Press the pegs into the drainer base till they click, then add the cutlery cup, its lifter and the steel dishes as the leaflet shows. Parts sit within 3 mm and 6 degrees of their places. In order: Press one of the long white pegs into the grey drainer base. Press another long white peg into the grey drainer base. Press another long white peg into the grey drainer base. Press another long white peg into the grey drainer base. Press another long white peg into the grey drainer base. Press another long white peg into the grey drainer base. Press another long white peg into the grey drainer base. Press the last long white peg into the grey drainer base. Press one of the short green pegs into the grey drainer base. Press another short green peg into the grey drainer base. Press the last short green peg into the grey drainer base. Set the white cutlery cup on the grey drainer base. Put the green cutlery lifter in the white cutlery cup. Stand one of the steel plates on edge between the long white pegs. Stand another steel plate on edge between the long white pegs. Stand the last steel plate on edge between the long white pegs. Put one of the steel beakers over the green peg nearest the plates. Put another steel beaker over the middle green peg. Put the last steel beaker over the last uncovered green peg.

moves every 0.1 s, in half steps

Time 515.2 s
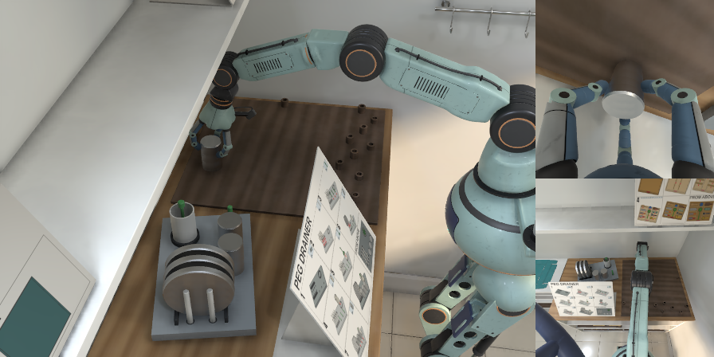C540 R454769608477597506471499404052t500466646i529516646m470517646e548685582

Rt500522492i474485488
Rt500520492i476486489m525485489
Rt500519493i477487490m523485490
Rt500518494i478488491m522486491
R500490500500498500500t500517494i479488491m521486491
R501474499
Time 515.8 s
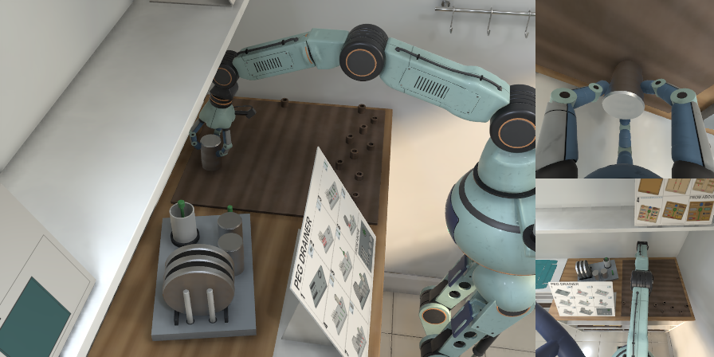C540 R454768608477597506472499404051t500467646i529517646m471517646e549685582

R502456490500494500500i480488492
R506446476500488500500
R512444454500486500500
R518450430500486500500
R520458415500486500500
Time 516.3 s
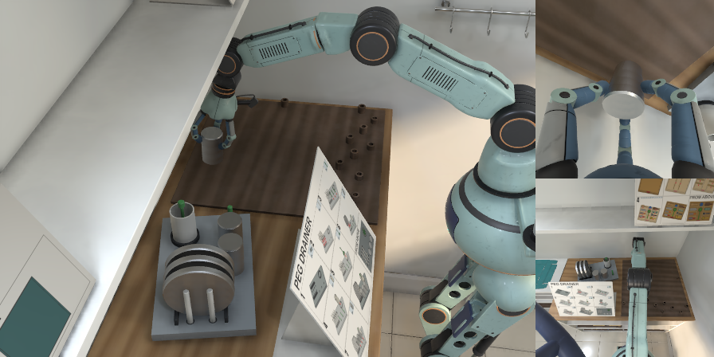C540 R457754596476597504483500401051t500467646i529517646m471517646e553672577

R522466408499486499500
R524474404499488499500
R524482404500490500500
R525484402500488500500
R524484404499488499500m520486492
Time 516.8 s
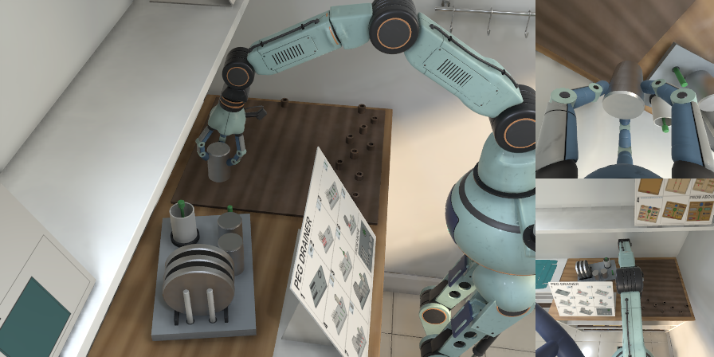C540 R463748570476597501494500400051t500467646i529517646m471517646e559658564

R522484402499488499500
R524486404499486499500
R522488416500488497500
R517490429500490500500
R513496445500492500500
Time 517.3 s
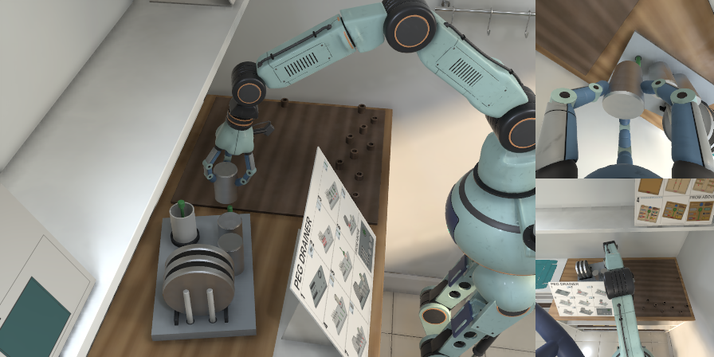C540 R469745547476597499505500400051t500467646i529517646m470517646e564652554

R508502466499496499500
R505506485499498499500
R502504496
hold
R500500500
hold
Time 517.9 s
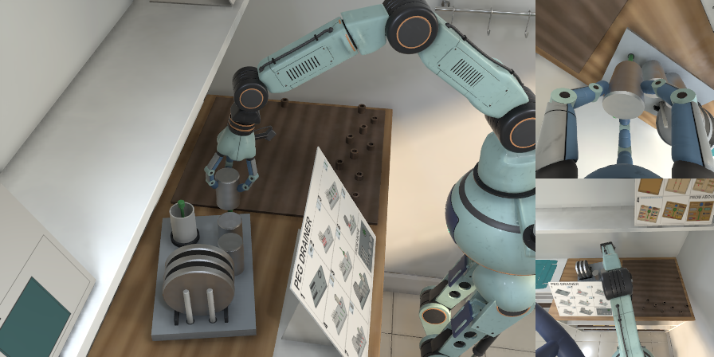C540 R470746543477597498506500400051t500467646i529517646m470517646e564652553

R500506500
R501518499500500497500
R501536499502500496500
R501550499
R501556499
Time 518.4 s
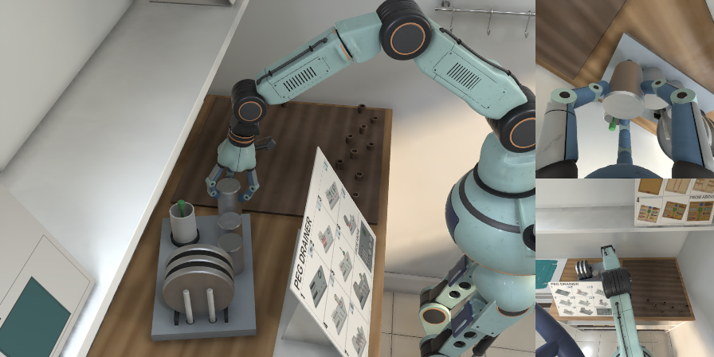C540 R470755543479598499506500400051t500467646i529517646m470517646e562655552

R501554501
R501548501
R500532500
R500524500
R500518500
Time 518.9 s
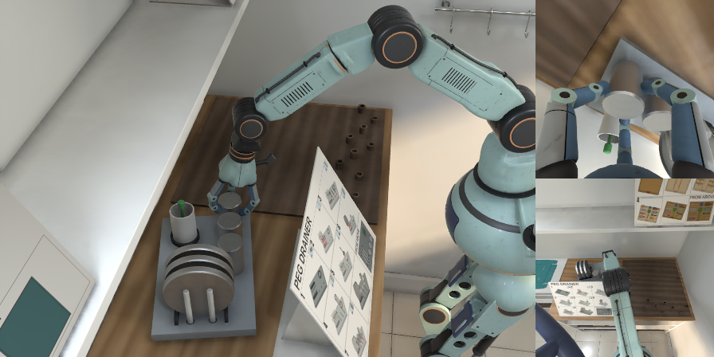C540 R470765543479598499506500400051t500467646i529517646m470517646e558660552

R500510500i481487492
R500504500
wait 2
R500504500t500509498i490493497m511493497
Rt500501500i499500500m501500500
Rt500498500i502501500m498501500
Rt500496500i504502500m497502500
Rt500489500i510505500m491505500
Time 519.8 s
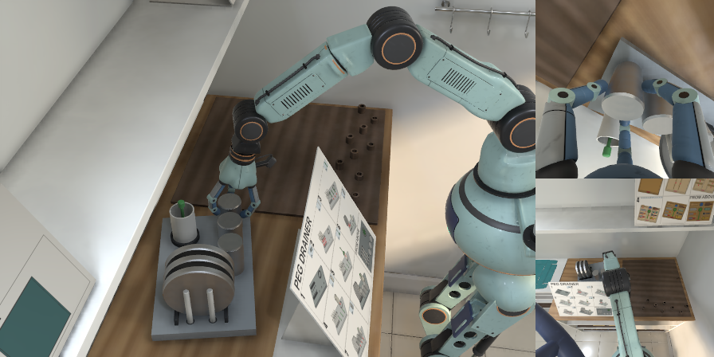C540 R470766543479598499506500400058t500463646i532518646m467519646e558660552

Rt500489500i510506500m490505500
Rt500492500i507504500m494504500
hold
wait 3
R500498500
R500488500
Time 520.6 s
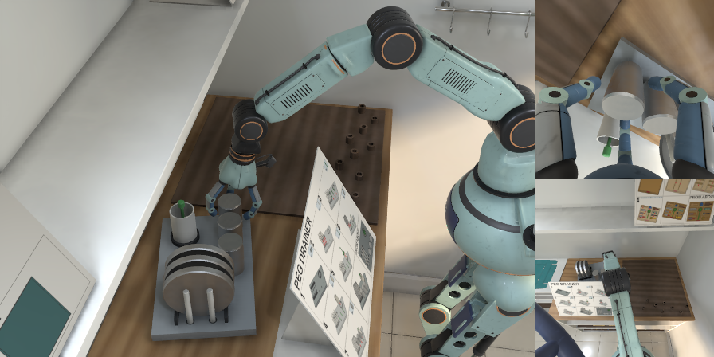C540 R470766543479598499506500400076t500454646i540523646m460523646e558660552

R500474500
R500462500
R500452500
R509448508
R527450521
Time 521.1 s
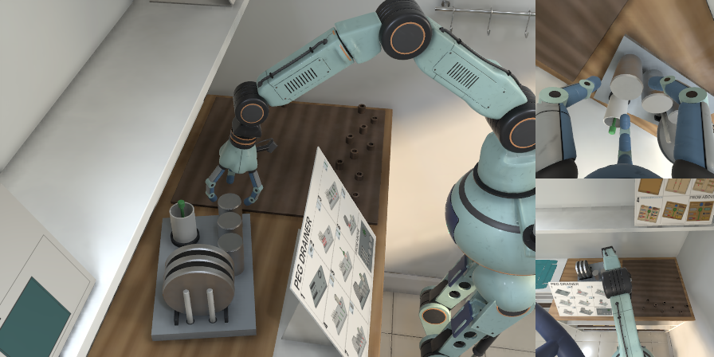C540 R472754544478598499506500400076t500454646i540523646m460523646e562655552

R549458537
R567464550
R575470559
R579476561
R580482563
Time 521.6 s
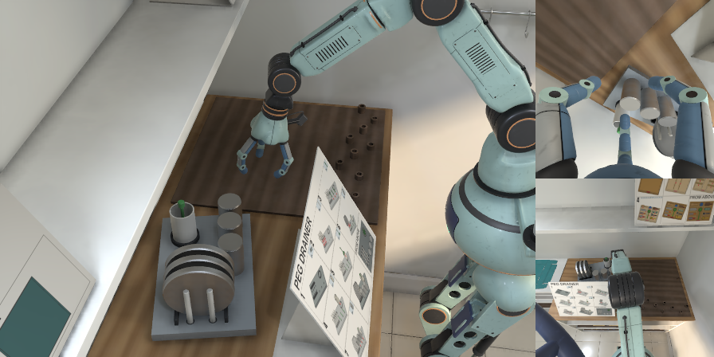C540 R491745559478597499506500400076t500454646i540523646m460523646e577640559

R580484563
R581484564
R580484563
R581484564
R583484563
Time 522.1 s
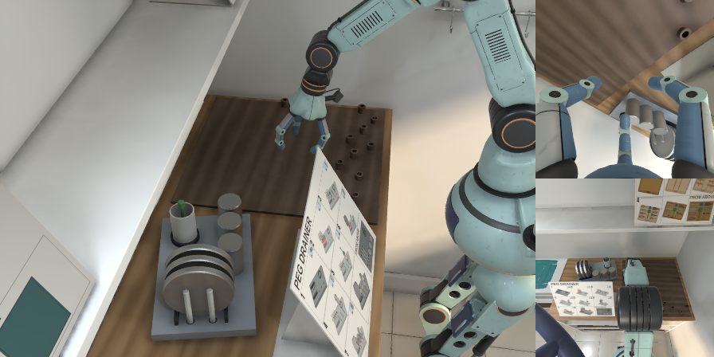C540 R513741577478597498507500400076t500454646i540523646m460523646e595630564

R579484561
R579484561
R571488555
R560490549
R545492538
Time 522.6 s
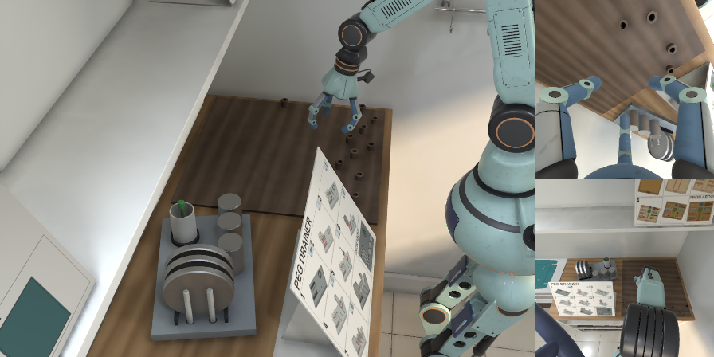C540 R532737591478597498507499400076t500454646i540523646m460523646e609624565

R530494524
R518496514
hold
hold
hold
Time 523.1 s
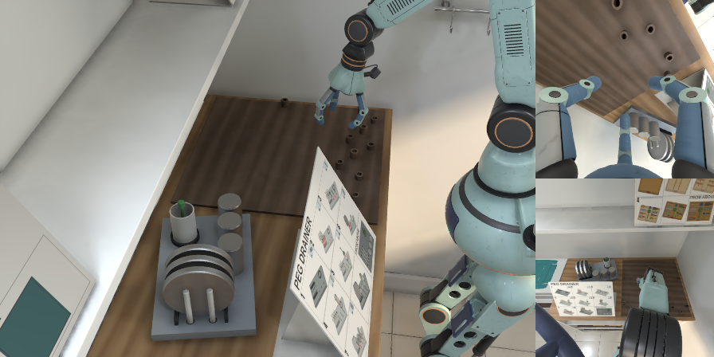C540 R536737594478598498507500400076t500454646i540523646m460523646e612624565

R500500500
hold
hold
hold
hold
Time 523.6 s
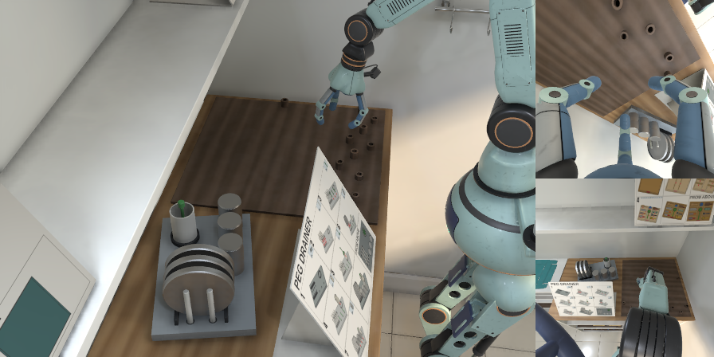C540 R536737594478598498507500400076t500454646i540523646m460523646e612624565

hold
hold
hold
hold
hold
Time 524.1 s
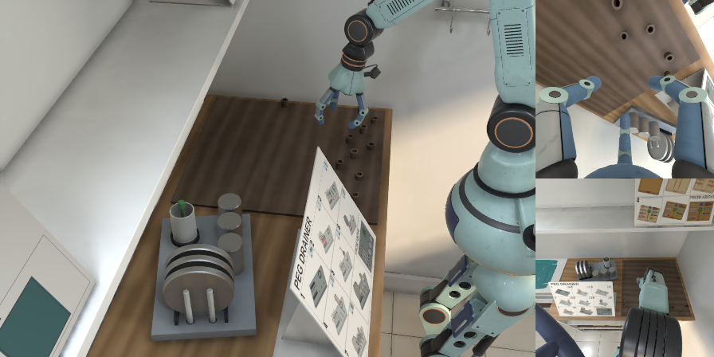C540 R536737594478598498507500400076t500454646i540523646m460523646e612624565

done
